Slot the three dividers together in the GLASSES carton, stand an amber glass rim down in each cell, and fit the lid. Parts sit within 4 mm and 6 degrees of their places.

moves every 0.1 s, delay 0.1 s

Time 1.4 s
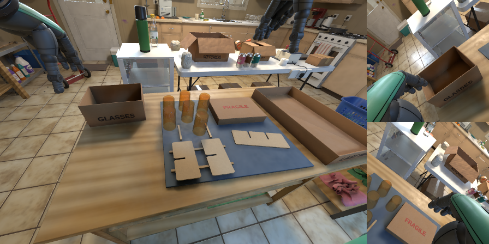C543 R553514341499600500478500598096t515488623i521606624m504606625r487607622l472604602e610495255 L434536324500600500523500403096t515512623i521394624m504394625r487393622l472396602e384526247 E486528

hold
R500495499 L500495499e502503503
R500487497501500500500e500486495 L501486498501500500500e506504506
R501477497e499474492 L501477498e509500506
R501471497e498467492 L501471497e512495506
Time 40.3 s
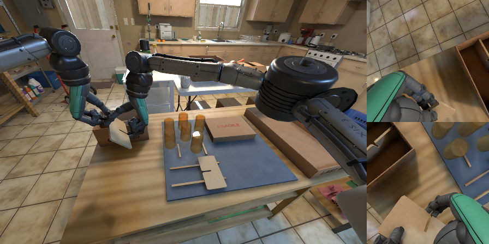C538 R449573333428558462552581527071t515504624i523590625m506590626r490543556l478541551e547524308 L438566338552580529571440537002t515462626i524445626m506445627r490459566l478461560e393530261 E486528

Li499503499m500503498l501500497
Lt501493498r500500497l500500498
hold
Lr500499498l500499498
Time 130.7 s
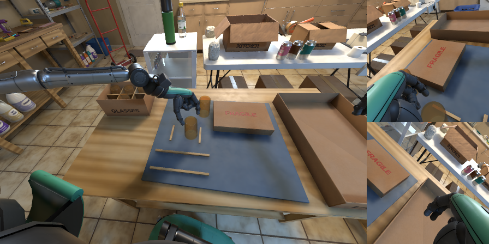C549 R611567302499600500497500600060t515509624i523584625m507585625r490540566l479539560e621531195 L499590332527591469424500435040t515491625i515416626m506456574r490460566l479461560e393529296 E520540

L499511500
L500506499
hold
hold
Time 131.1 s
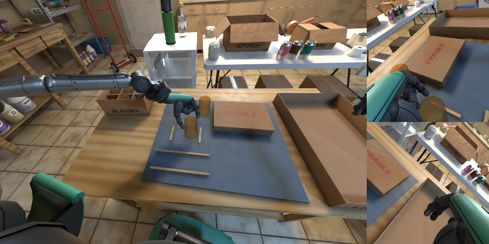C549 R611567302499600500497500600060t515509624i523584625m507585625r490540566l479539560e621531195 L499594332527591468424500436040t515491625i515416626m506456574r490460566l479461560e393530296 E520540

Lt500498500i500502500
Lt500496500i500504500
hold
Lt500497500i500504500
Lt500497500i500505500
Lt500497500i500505500
Lt500496500i500506500
Lt500501500i500500499
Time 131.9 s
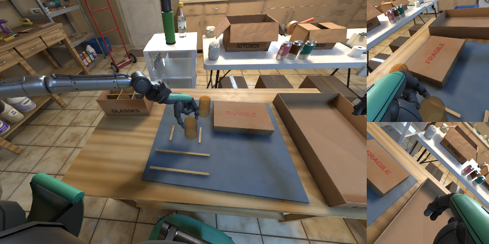C549 R611567302499600500497500600060t515509624i523584625m507585625r490540566l479539560e620531195 L499594332527591468424500436031t515486625i515424626m506456574r490460566l479461560e393530296 E520540

Lt500496499i500505499m500500499l500500499
Lt501491499i501509499m500500497r500500497l500500498
Lt501489499i501511499l501500497
Li501511498m500500497r500500497
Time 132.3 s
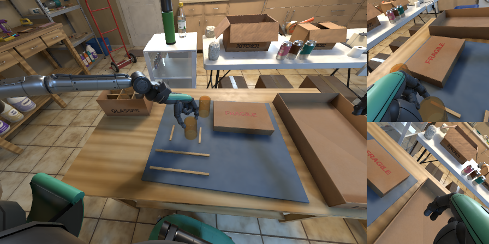C549 R611567302499600500497500600060t515509624i523584625m507585625r490540566l479539560e620531195 L499594332527591468424500436029t515485624i516425626m506456572r490460564l479461558e393530296 E520540

Lt501489499i501512498m500500497r500500497l501499497
Lm500500497
Li501511498m500500497r500500497l500500498
Lm500500497r499500497l500500498
L500495500
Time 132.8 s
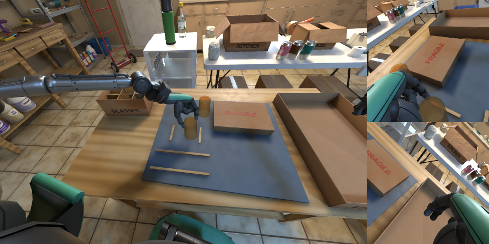C549 R611567302499600500497500600060t515509624i523584625m507585625r490540566l479539560e620531195 L499594332527591468424500436029t515485625i515425625m506456568r491460560l479461555e393530296 E520540

L500486500m500500497r500499497l500499498
L499472501e498491497
L496459503m500500497r500499498l500499498
L491450507500499500500
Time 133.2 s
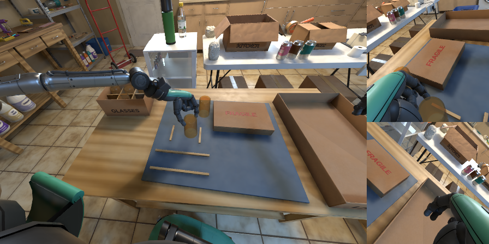C549 R611567302499600500497500600060t515509624i523584625m507585625r490540566l479539560e621531195 L498587332527591469424500436029t515485625i515426625m506456565r490459557l479460552e392528295 E520540

L485447510
L477449516m500499499r500498499l500499499
L469456522499500501500
L461468528
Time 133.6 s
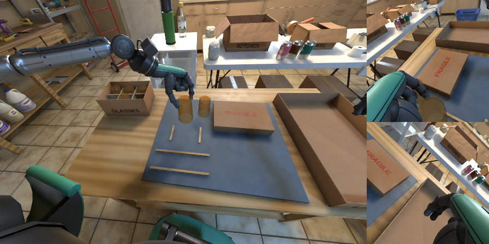C549 R611567302499600500497500600060t515509624i523584625m507585625r490540566l479539560e620531195 L493569336527591469424501435029t515485625i515426625m506456563r490458556l478459551e389526292 E520540

L455482532499499500500e493500492
L452493534500499500500e494500493
L450498535
L450500535
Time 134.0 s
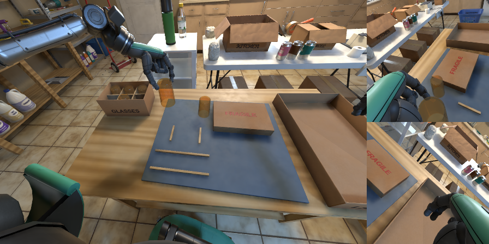C549 R611568302499600500497500600060t515509624i523584625m507585625r490540566l479539560e621531195 L473560351527591469425500434030t515485625i515426625m506455562r490457556l478458550e386527288 E520540

L451500535500499501500
L451501534
L452501534
L455504531e509497511
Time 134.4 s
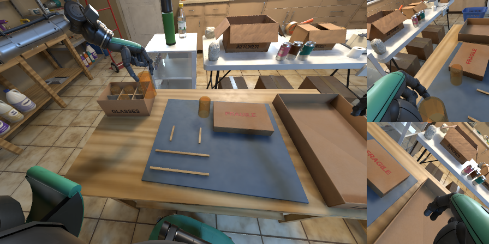C549 R611568302499600500497500600060t515509624i523584625m507585625r490540566l479539560e621531195 L453561365527591469425500433030t515485625i515426625m506455562r490457556l478458550e387527290 E520540

L462508526e510496511
L472512519500499501500
L485514511
L493512504
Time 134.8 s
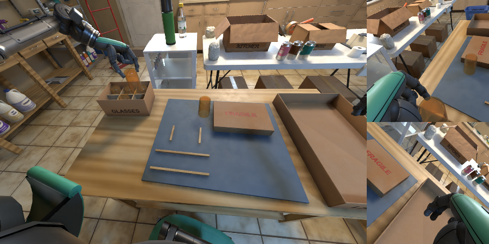C549 R611568302500600500497500600060t515509624i523584625m507585625r490540566l479539560e621531195 L440564374527591469426499433030t515485625i515426625m506455562r490457556l478458550e391526294 E520540

L498506501
hold
hold
hold
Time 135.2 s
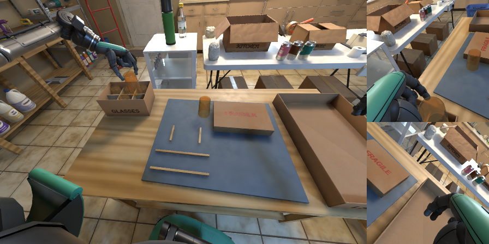C549 R611568302500600500497500600060t515509624i523584625m507585625r490540566l479539560e621531195 L439567375527591469426499433030t515485625i515426625m506455562r490457556l478458550e391527294 E520540

L502506500
L503513501500500499500
L502524501
L501530500
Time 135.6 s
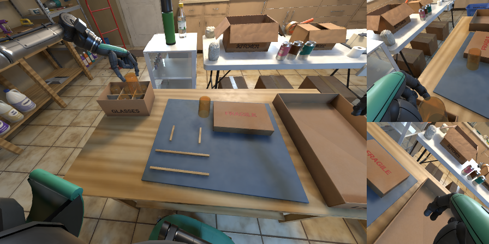C549 R611568302499600500497500600060t515509624i523584625m507585625r490540566l479539560e621531195 L439569375527591469426499433030t515485625i515426625m506455562r490457556l478458550e391528294 E520540

L500535499
L500535499
L499534500
L499530500
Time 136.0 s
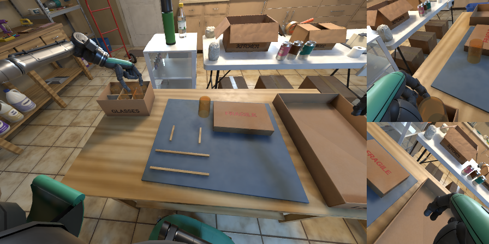C549 R611568302500600500497500600060t515509624i523584625m507585625r490540566l479539560e621531195 L440584375528591469426500433030t515485625i515426625m506455562r490457556l478458550e392532295 E520540

L500522499
L500515499500500500500
L500507499
L500502500
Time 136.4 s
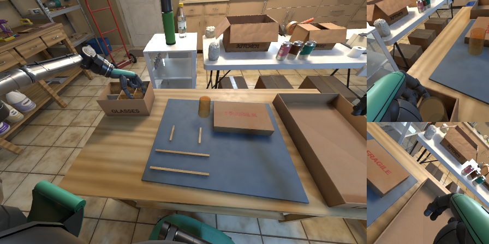C549 R611568302500600500497500600060t515509624i523584625m507585625r490540566l479539560e621531195 L440592375528591469426500433030t515485625i515426625m506455562r490457556l478458550e392534295 E520540

hold
hold
L500502500
L500504501e502498502
L500505501
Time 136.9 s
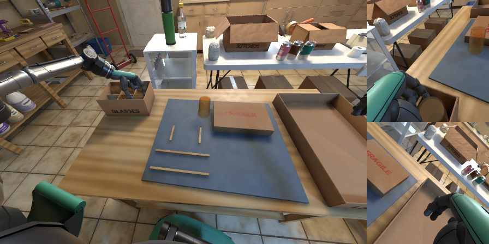C549 R611568302499600500497500600060t515509624i523584625m507585625r490540566l479539560e621531195 L440594375528591469426500433030t515485625i515426625m506455562r490457556l478458550e393534296 E520540

L500504500t500491499i500508499
Lt500497500i500503500
Lt500501500i500499500
Lt500501500
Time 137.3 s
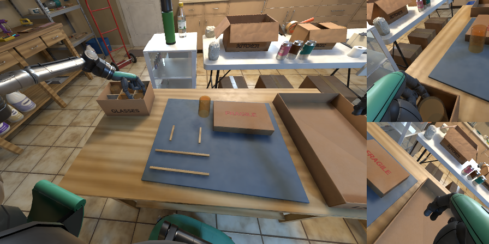C549 R611567302499600500497500600060t515509624i523584625m507585625r490540566l479539560e621531195 L440595376528591469426500433031t515485625i515425626m506455562r490457556l478458550e393534296 E520540

L500501500t500502500i500498500
Lt500502500
hold
Lt501500500i500498500m500501502r500501501l500501501
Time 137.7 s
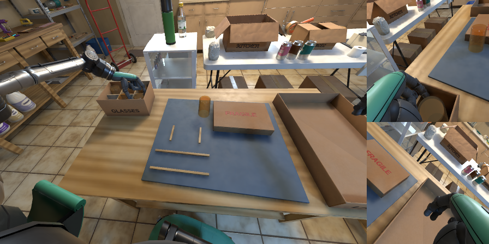C549 R611567302499600500497500600060t515509624i523584625m507585625r490540566l479539560e621531195 L440595376528591469426500433034t515488625i515423626m506455562r490457556l478458550e393534296 E520540

Lt500498500m500501506r500501502l501503503
Lr500502506l500501504
Lm500500506r500501504l500501503
Lm500500506l500500502
L500495500r500500502l501500502
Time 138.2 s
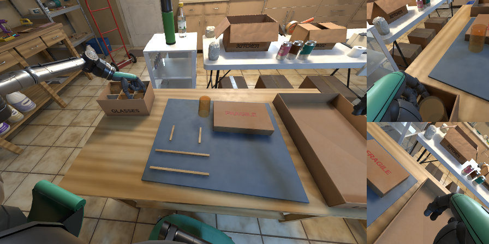C549 R611567302499600500497500600060t515509624i523584625m507585625r490540566l479539560e621531195 L440595376528591469426500433033t515487625i515421626m506456570r490459561l478460554e393534296 E520540

L500486500m500500502
L503475500500499501500t500504500i500495500m500500501l500500502
L508466499501498502500r500500502
L519469496502495505500m500500501l500500502
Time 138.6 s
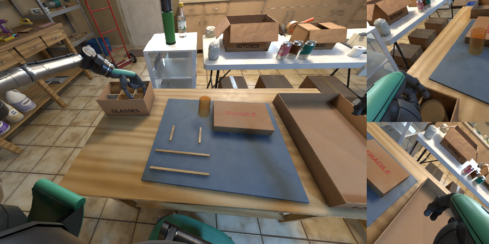C549 R611567302499600500497500600060t515509624i523584625m507585625r490540566l479539560e621531195 L440589376528591469427499432036t515488625i515419626m506456573r491459562l478460557e391532295 E520540

L533482493504491509500i500498500r499500502
L544494492506488512500r499500502l500500502e495489494
L549499491506487514500e502488501
L550500491506486514500r500501501l501500501e509486509
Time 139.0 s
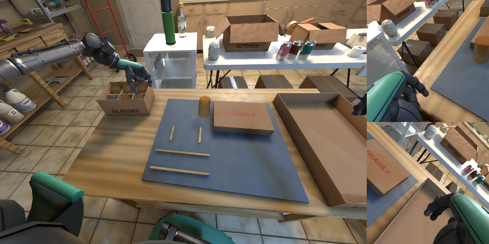C549 R611567302499600500497500600060t515509624i523584625m507585625r490540566l479539560e621531195 L451583374520595476435495425039t515491625i515416626m506456574r490459565l478460558e389529292 E520540

L549502491506486514500l501501501
L549502491507486513500
L549500492507486513500
L549501492506486514500
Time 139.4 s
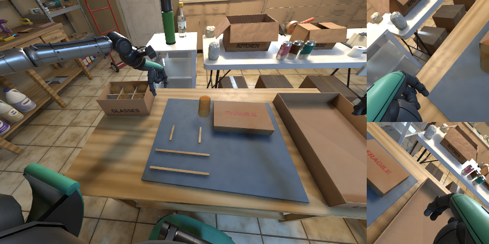C549 R611567302500600500497500600060t515509624i523584625m507585625r490540566l479539560e620531195 L470583370505599487451491413040t515491625i515416626m506456574r490460566l479461560e395523297 E520540

L549501492506486514500e549479528
L549502491506486514500e556480527
L549501492507486513500e563483524
L549502492506486513500e569488520
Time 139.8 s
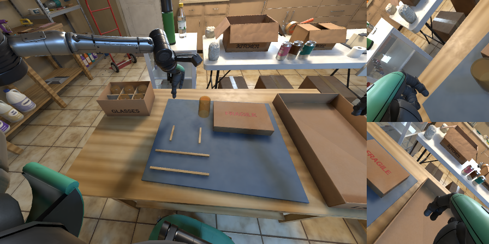C549 R611568302500600500497500600060t515509624i523584625m507585625r490540566l479539560e621531195 L491585367485599495473491404040t515491625i515416626m506456574r490460566l479461560e420515311 E520540

L548502492506486514500
L545502492505488513500
L540502493505490511500
L531501495504492508500
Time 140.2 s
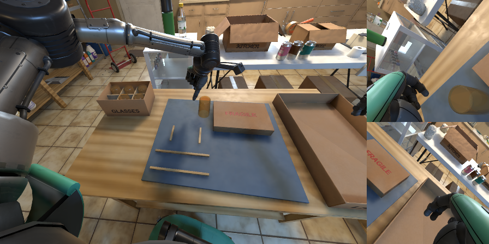C549 R611568302500600500497500600060t515509624i523584625m507585625r490540566l479539560e620531195 L507585364469595498491495401040t515491625i515416626m506456574r490460566l479461560e441513314 E520540

L522501496503494506500
L513500497502496504500
hold
hold
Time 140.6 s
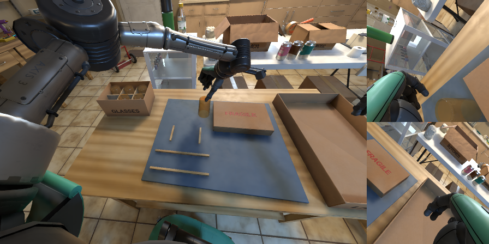C549 R611568302500600500497500600060t515509624i523584625m507585625r490540566l479539560e620531195 L517585362460592499501499400040t515491625i515416626m506456574r490460566l479461560e458515314 E520540

hold
hold
L499505500e502500500
L498511499e501501500
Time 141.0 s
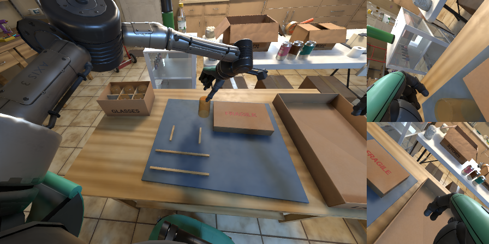C549 R611568302499600500497500600060t515509624i523584625m507585625r490540566l479539560e621531195 L517586362460592499501499400040t515491625i515416626m506456574r490460566l479461560e458515314 E520540

L497516499
L498517499
L499516500
L500512500
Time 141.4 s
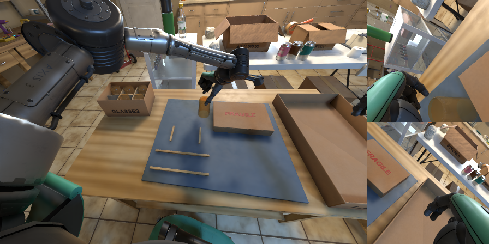C549 R611568302499600500497500600060t515509624i523584625m507585625r490540566l479539560e621531195 L516592362460592499501499400040t515491625i515416626m506456574r490460566l479461560e459518314 E520540

L500506500
hold
hold
Lt500496500i500504500
hold
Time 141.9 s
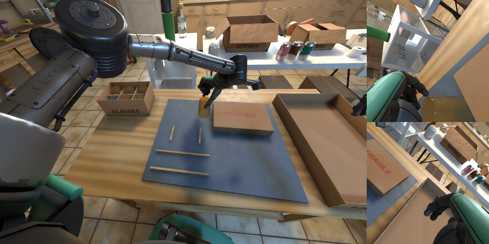C549 R611568302499600500497500600060t515509624i523584625m507585625r490540566l479539560e621531195 L516594362460592499501499400040t515491625i515416626m506456574r490460566l479461560e459519314 E520540

Li500505500
Lt500497500i500505500
Lt500497500i500505500
Lt500496500i500505500
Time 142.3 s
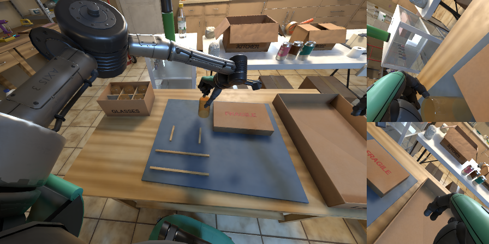C549 R611568302499600500497500600060t515509624i523584625m507585625r490540566l479539560e621531195 L516594362460592499501499400032t515486625i515422626m506456574r490460566l479461560e459519314 E520540

Lt500496500i500501500
Lt500498499i500504499
Lt501493499i501508499m500500498r500499498l500499498
Lt501491498i501511498m500500497r500500497l501500497
Lt501490499m500500497r500500497l501500497
